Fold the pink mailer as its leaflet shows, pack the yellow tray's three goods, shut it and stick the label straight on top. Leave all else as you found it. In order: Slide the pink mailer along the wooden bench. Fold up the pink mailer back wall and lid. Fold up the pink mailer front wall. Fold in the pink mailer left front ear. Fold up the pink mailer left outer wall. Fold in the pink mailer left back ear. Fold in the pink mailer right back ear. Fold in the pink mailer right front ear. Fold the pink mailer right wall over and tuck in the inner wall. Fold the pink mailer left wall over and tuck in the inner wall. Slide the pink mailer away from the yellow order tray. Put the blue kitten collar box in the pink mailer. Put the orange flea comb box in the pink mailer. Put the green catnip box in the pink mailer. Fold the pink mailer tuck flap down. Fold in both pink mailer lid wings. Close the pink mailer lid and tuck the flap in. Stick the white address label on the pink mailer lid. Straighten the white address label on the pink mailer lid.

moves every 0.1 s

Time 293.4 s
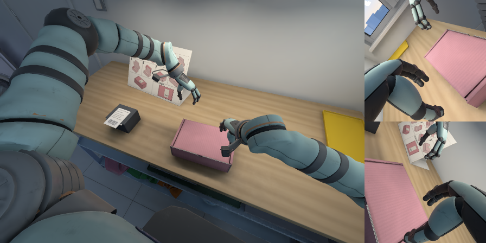C550 R531608319499600507483493598062t512502605i517577605m504576605e599581257 L499607369500600500408500540050t512492604i518430605m503430605e440528331 E527546

hold
L500498498
hold
L501498498
L501498498
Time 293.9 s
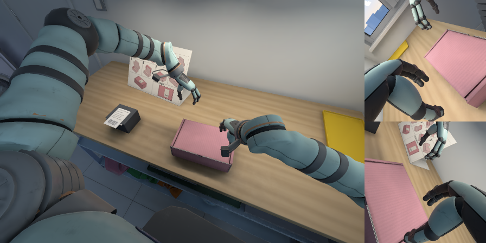C550 R531608319499600507483493598062t512502605i517577605m504576605e599581258 L499607369500600500408500540050t512492604i518430605m503430605e440528331 E527546

hold
hold
R500498498
R500493498e501492501 L500492498e499500500
R500485498e500483499 L500484498e496496499
R500477498e499477497 L500477498e496491498
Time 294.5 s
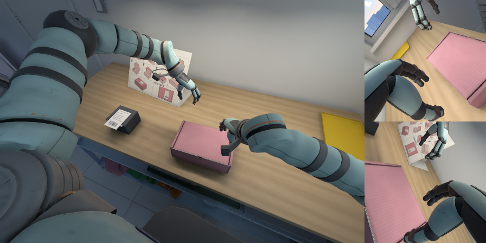C550 R531607320499600507484493598062t512502605i517577605m504576605e600580258 L499606369500600500409500540050t512492604i518430605m503430605e438529331 E527546

R500473498e498474497 L500473498e497488498
R500474498e498474497 L500474498e498488498
R501477499e498476496 L500477499e500488498
R501480499e498478496 L501479499e501489499
R501481499e498479496 L501481499e500490499
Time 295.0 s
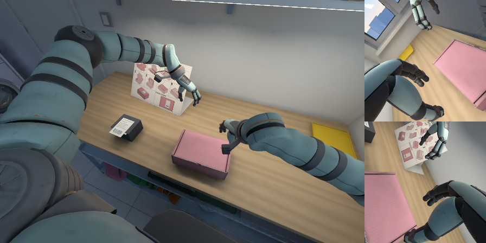C548 R533606324499600507484493598062t512502605i517577605m504576605e601578261 L502605374500600500409500541050t512492604i518430605m503430605e439534334 E527546

R501482499e498480496 L501483499e500491499
R500486499e497484496 L501487498e501494500
Re498493497 L500494498e500501500
hold
R501500499
